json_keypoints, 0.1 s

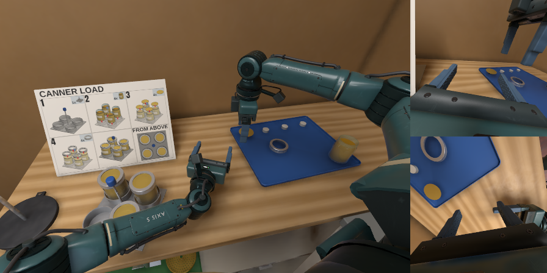R 476 -369 165, -1 0 -100, -84 54 1, 80. L 491 -273 113, 74 -67 0, -67 -74 0, 94. Base. Head -27 40. Camera 105 -39 546, 68 -35 -65, -46 -89 0
{"right": {"points": [477.6, -368.9, 285.0, 518.7, -395.9, 164.5, 434.0, -341.9, 165.4]}, "left": {"points": [401.8, -192.9, 113.0, 453.1, -315.4, 112.3, 529.1, -230.5, 112.8]}, "base": [0.0, 0.0, 0.000], "head": [-0.478, 0.704]}

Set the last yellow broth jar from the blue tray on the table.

{"right": {"points": [458.9, -420.0, 284.7, 503.8, -439.3, 164.2, 411.1, -400.8, 165.3]}, "left": {"points": [402.0, -193.0, 112.9, 453.4, -315.5, 112.2, 529.4, -230.6, 112.7]}, "head": [-0.476, 0.704]}
